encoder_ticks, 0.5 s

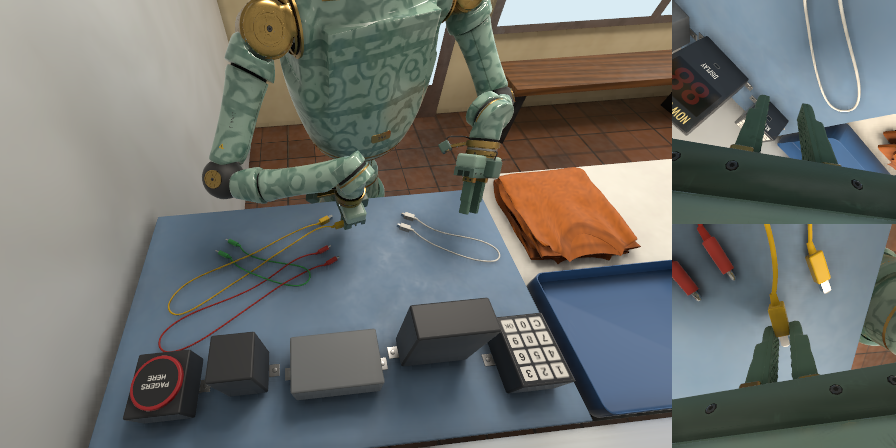R joints 28 39 -52 124 102 -135 30, 290 -177 46, -15 2 -99, -98 11 15, 13. L joints 28 26 -43 124 56 -98 96, 441 67 135, 52 -37 -77, -4 89 -46, 30. Torso joints 403. Base. Camera 732 -401 709, -54 24 -80, 43 90 -2
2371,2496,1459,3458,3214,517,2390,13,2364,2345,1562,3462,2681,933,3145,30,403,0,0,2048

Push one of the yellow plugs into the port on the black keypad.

2494,2404,1439,3261,3358,554,2526,0,2364,2345,1562,3462,2682,933,3145,30,403,0,0,2048
